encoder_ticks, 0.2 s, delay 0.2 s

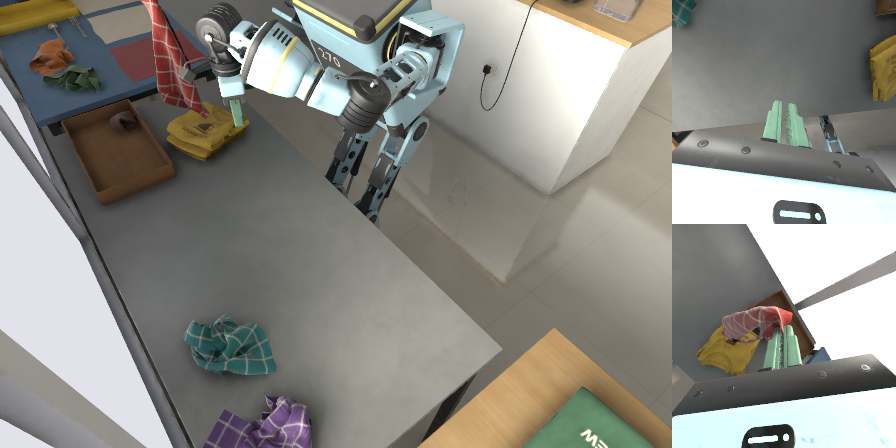R joints 149 58 -85 108 94 -85 -17, 512 -270 491, 65 15 -74, 73 -39 56, 2. L joints 121 23 -69 79 93 -115 33, 540 141 351, 0 0 -100, -42 -91 0, 8. Torso joints 437. Base. Camera 912 916 954, -42 -49 -76, -76 65 0
3748,2706,1084,3274,3113,1080,1856,2,3426,2315,1264,2945,3107,738,2418,8,437,0,0,2048

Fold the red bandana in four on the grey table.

3748,2707,1083,3274,3113,1080,1855,3,3426,2314,1264,2944,3107,738,2418,9,437,6,65,2032
